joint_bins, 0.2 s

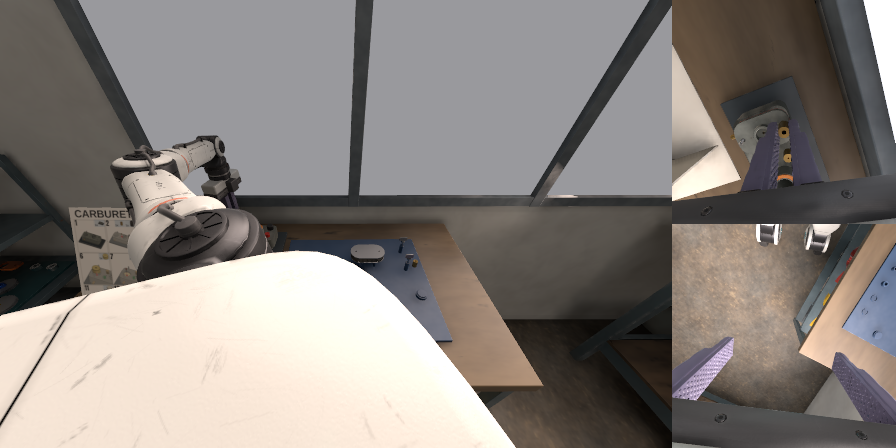R joints 132 5 -104 69 132 -97 61, 441 5 423, 0 0 -100, 0 100 0, 128. L joints 98 118 -105 44 93 -82 -107, -18 814 103, 0 0 -100, 54 84 0, 13. Torso joints 384. Base. Head 70 38. Camera 100 81 586, 27 74 -61, 94 -34 0

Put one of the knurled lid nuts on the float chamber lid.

128 128 128 128 128 128 128 255 129 128 128 128 126 127 50 57 128 128 128 128 128 128
